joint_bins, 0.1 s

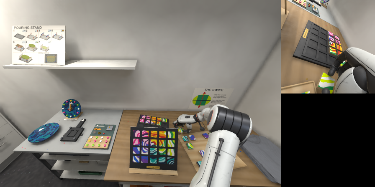R joints 33 39 89 27 72 -138, 627 -197 61, 4 3 -100, 53 85 4, 23, tips 24 36 155, 25 97 157, 9 64 89, -15 61 79, -31 60 72. Torso joints 500. Base. Camera 32 157 792, 87 2 -50, 3 -100 0

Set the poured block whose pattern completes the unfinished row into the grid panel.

120 134 117 123 135 127 14 128 128 128 128 128 128 128 128 128 128 128 128 128 128 128 128 128 128 128
